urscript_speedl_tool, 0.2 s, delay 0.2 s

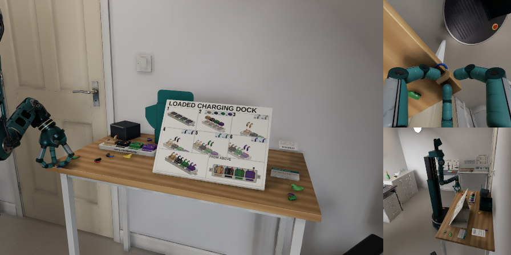R -526 442 955, 0 100 0, -100 0 -8, 28, tips 0 -22 137, 19 11 137, -19 11 136. Base. Camera 446, 1 27 96, 100 -3 0

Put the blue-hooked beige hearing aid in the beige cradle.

speedl(in_tool([0.021, 0.019, -0.022, 0.70, -0.59, -0.39]), a=5)
rq_move(207)
set_thumb([0.000, 0.000, 0.000])
set_index([0.000, 0.000, 0.000])
set_middle([0.000, 0.000, 0.000])
set_base([0.000, 0.000, 0.00])
